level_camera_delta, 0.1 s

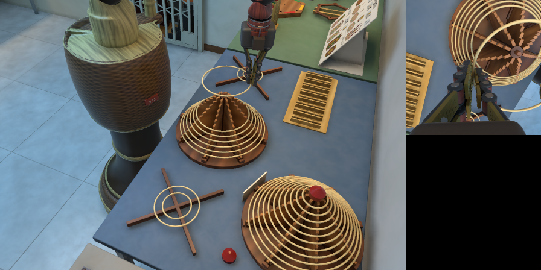R 153 592 799, 0 100 0, -100 0 3, 3. Base. Camera 825, 0 73 68, 100 0 0

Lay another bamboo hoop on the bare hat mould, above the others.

R496546488499499501497 B500500500
